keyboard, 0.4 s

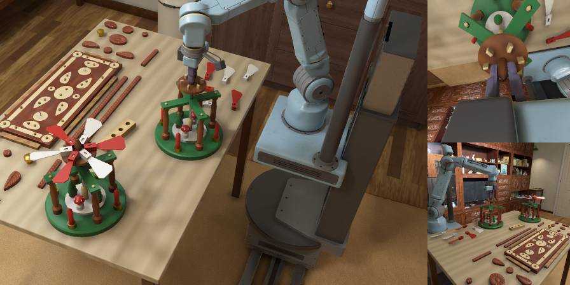R 5 918 1229, 0 100 0, 34 0 94, 14. Base. Camera 1163, 5 69 72, 100 -8 0

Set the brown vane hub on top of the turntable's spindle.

> f8 x14
